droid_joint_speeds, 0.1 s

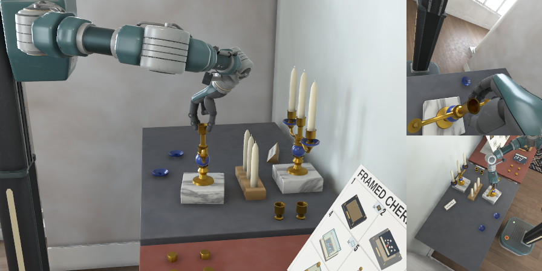R joints 87 33 -103 87 126 -73 -90, 471 -35 224, -1 -2 -100, -69 72 -1, 24, tips 14 28 124, 24 67 125, 6 66 125, -10 40 61, -21 40 55. Torso joints 826. Base. Camera 341 -1331 671, 9 93 -34, 99 -10 -1

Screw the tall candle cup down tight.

[0.36, 0.45, -0.51, 0.79, -0.47, 1.48, 1.96, 0.90, 0.000, 0.000, 0.000, 0.000, 0.000, 0.000, 0.000, 0.000, 0.000, 0.000, 0.000, -0.010, -0.005, -0.002, -0.014, 0.002, 0.000, 0.000, 0.00]
